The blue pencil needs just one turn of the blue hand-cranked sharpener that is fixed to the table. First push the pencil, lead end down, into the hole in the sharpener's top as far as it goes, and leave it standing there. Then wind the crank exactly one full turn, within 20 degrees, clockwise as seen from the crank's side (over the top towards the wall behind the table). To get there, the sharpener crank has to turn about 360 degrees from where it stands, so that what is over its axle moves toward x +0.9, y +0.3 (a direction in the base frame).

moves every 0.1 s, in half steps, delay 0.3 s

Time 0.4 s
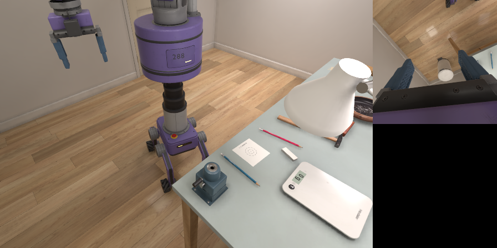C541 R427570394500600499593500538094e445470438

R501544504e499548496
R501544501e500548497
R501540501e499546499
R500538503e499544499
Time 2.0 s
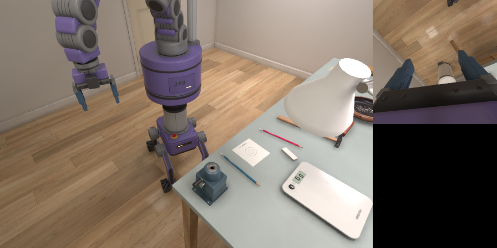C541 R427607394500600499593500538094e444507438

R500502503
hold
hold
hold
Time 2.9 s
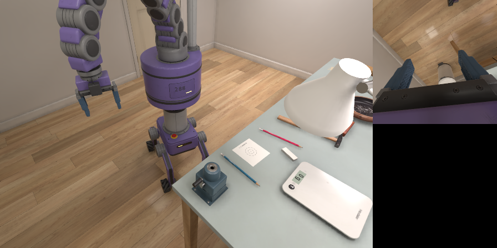C541 R427611394500600499593500538094e446512438

R610514478499496501460
R611514477497496500464
R610516478499494499500
R608518477501494499500
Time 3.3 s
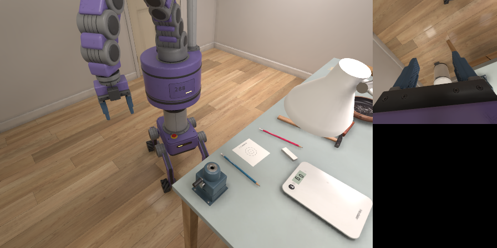C541 R447615390500600500592500540061e462513433

R610520475501494499500
R610520478499492499500
R609522480499492499500
R610524478500492500500
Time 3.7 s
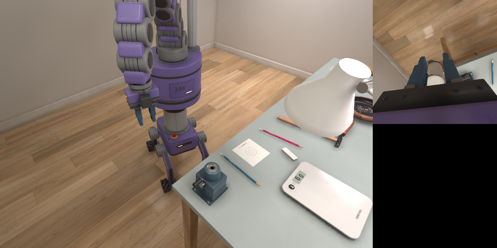C541 R471619384499600500590501544029e479517428

R609526480500492500500
R609526480499490499500
R607528478500490497500
R606532477500490497500
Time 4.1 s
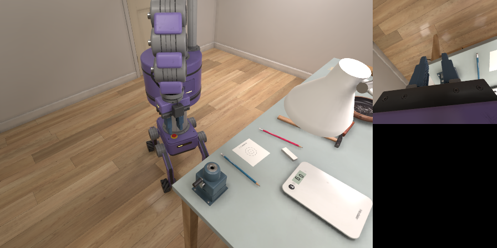C541 R498625379499600500587501550029e496523424

R606534474499488499500
R604540478499488499500
R599544478499492499500
R590548481499494499500
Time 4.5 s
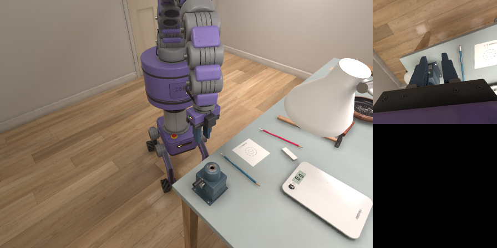C541 R518631374499600500583500556029e510533419

R573544482
R552538489
R525520494
hold
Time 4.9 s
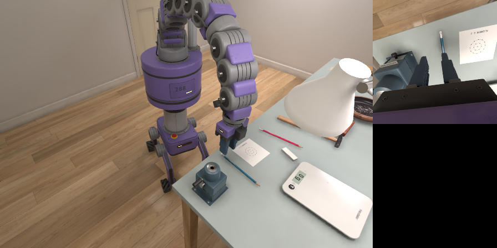C541 R539641370499600501579500561029e522546414

hold
hold
hold
hold
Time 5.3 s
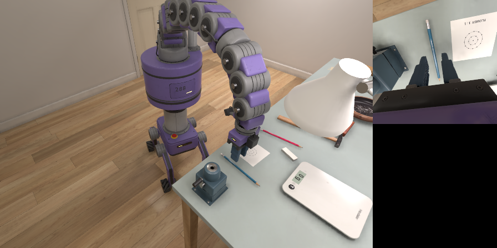C541 R544645368500600500579500561029e523549413

R497496503
hold
R496496501
hold
hold
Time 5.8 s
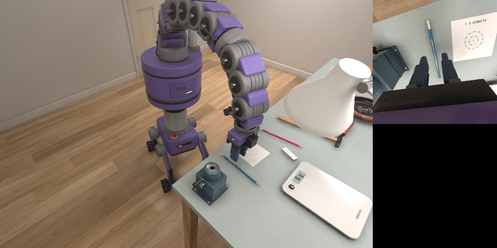C541 R544645368500600500579500561029e523549414

hold
R499512501
R496530501
R496544501500500497500
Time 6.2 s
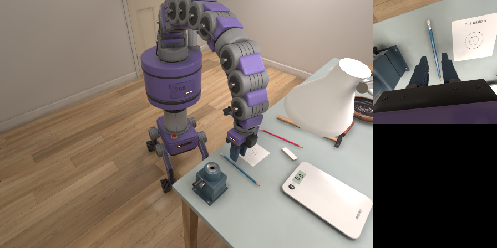C541 R544645368500600500579500561029e523549414

R497546500
R499536501
R499524501
R497514503
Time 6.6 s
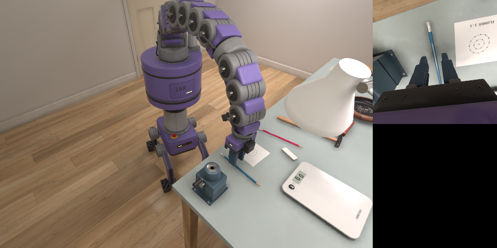C541 R543654368501600500579499561029e523555412

R497508503
R499502501
hold
hold
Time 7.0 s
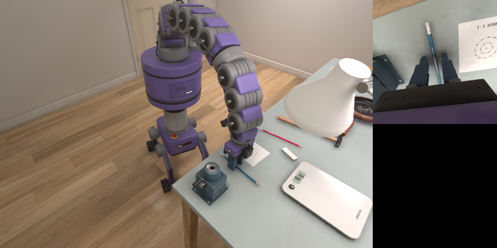C541 R543658368501600500579499561029e523558411

hold
hold
hold
R500498503
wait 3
R501498501500500500470
hold
hold
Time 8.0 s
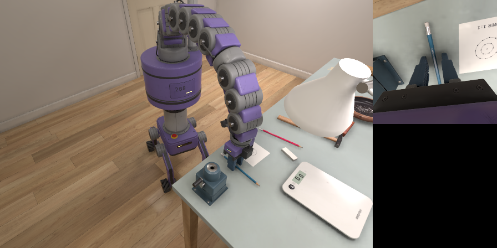C541 R543658368501600500579500561029e523558411

hold
hold
hold
R499480501
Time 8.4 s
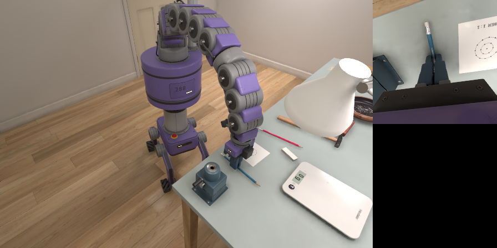C541 R544658368501600500579500561007e523559411

R497448500
R496412499499506496500
R494388497497518489500
R493380496495534482500
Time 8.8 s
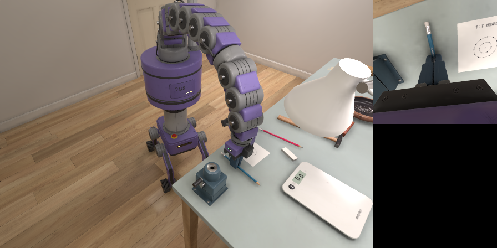C541 R543651368501600499580499560007e523555412

R493384490495548473500
R490400490498554468500
R488412486499556463500
R487426488504556462500
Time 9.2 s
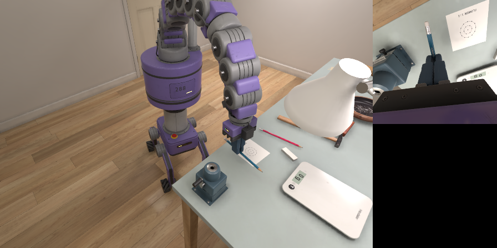C541 R542631367514599494591490541007e516535418

R487434488505554460500
R486444486508552460500
R484450488511550460500
R484452485515548459500
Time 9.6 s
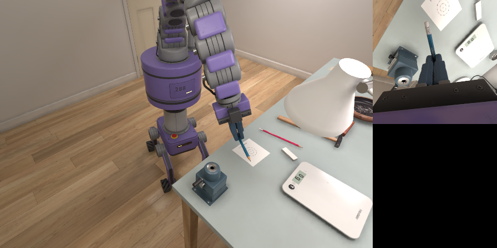C541 R540614364537592485593463502007e502524421

R484458485518546456500
R484464485520544456500
R483466486522542454500
R483468483525540454500
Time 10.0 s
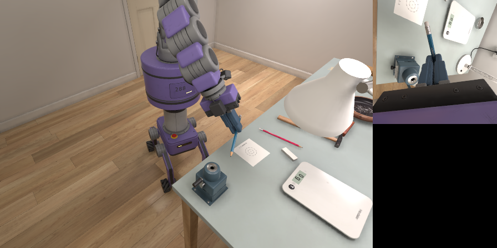C541 R536604360559577476567436462007e487522423

R480470483526538453500
R481474482527534451500
R484476485530530451500
R484480485533528451500e459542488
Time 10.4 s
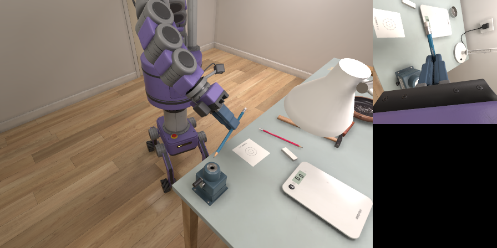C541 R532598357573561470533430437007e473527424

R483482486534526450500
R481484485534522447500
R483484483534518447500
R481490482536514448500
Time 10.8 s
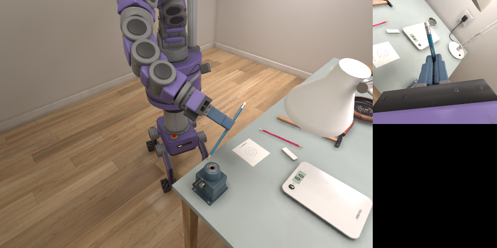C541 R528594353586537465488447416007e463535423

R481494482539512448500
R478500479536508451500
R477506481532504456500
R480512483522502468500
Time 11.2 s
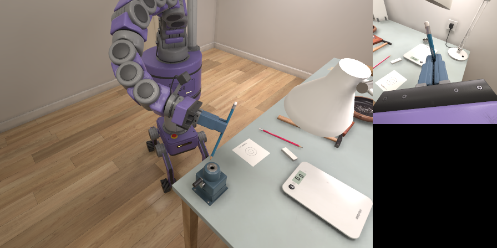C541 R524593349592515463467477409007e458548420

R487510488508502486500
R494506494501500496500
R500502500
hold
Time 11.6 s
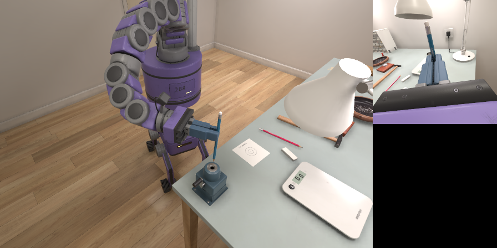C541 R519595345592500462462500408007e457560416

hold
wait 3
R503496503
hold
hold
